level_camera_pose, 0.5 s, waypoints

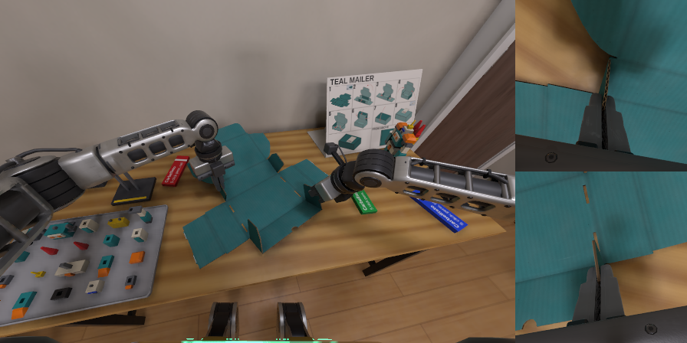R 172 431 304, -25 90 37, 83 0 56, 2. L -120 438 332, 6 99 -10, 83 1 56, 2. Base. Head 0 48. Camera 1262, 0 74 67, 100 0 0
R543608326475590537583500556002 L470610333506599490583501556002 B500500500 E500500

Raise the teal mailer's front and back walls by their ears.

R539608331494600507583501556001 L473609328488598517583500556000
